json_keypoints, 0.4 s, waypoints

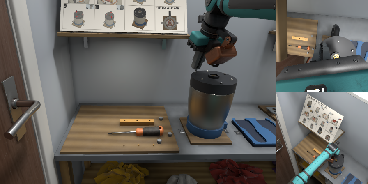R 489 148 259, 28 20 -94, 59 -81 0, 8. Base. Camera -226 185 451, 89 22 -41, 25 -97 3
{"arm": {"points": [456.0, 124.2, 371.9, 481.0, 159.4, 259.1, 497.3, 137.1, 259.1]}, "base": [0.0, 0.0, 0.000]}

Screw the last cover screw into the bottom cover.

{"arm": {"points": [456.0, 124.3, 367.9, 483.3, 156.6, 255.2, 495.1, 140.4, 255.2]}}
